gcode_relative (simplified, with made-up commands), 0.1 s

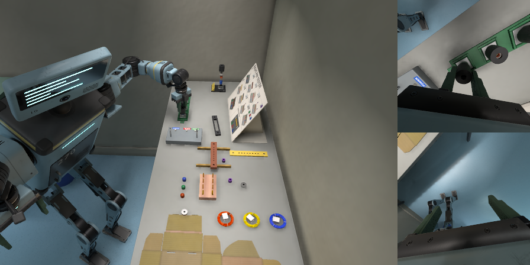R 341 -364 277, 0 0 -100, 0 -100 0, 110. L 299 592 66, 0 0 -100, 33 94 0, 33. Base. Camera 968 -504 983, -35 68 -65, 89 45 0

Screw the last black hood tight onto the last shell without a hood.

T2 G91 G1 X-0.1 Y0.1 Z-4.5 A0.0 B0.0 C-0.7 S30.1
